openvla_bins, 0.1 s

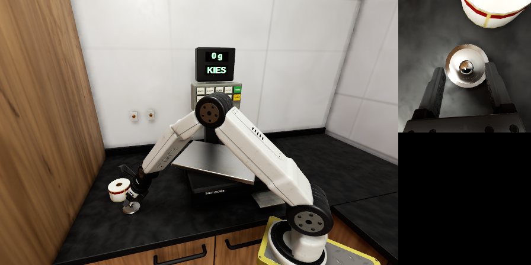R -275 268 708, -52 69 50, 35 -36 86, 46. Camera 573, 0 -92 -39

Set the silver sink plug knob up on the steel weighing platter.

127 133 130 128 131 129 173
